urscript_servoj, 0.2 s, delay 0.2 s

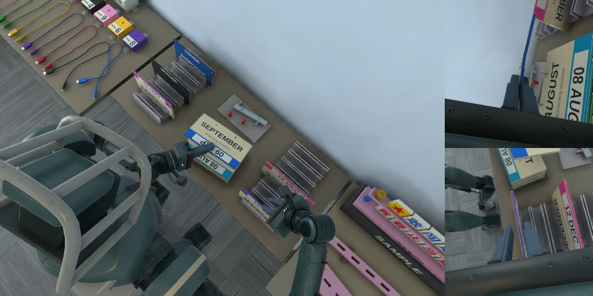R joints 28 61 -10 120 100 -99 134, 367 -255 945, 3 51 -86, 100 0 3, 20. L joints 17 27 -68 137 -37 -68 153, 383 5 908, 91 -37 -18, -20 -2 -98, 5. Torso joints 326. Base. Camera 161 -211 1807, 26 20 -95, 69 -72 4
servoj([0.4969, 1.0698, -0.1692, 2.1001, 1.7509, -1.7296, 2.3380]) # right
rq_move(209) # right
servoj([0.3022, 0.4786, -1.1807, 2.3998, -0.6462, -1.1840, 2.6654]) # left
rq_move(244) # left
set_torso([0.326])
set_base([0.000, 0.000, 0.0000])

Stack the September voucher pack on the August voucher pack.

servoj([0.5085, 1.1108, -0.1855, 2.0706, 1.7972, -1.7349, 2.3249]) # right
servoj([0.1802, 0.5099, -1.2192, 2.3732, -0.8865, -1.0919, 2.7373]) # left
rq_move(255) # left
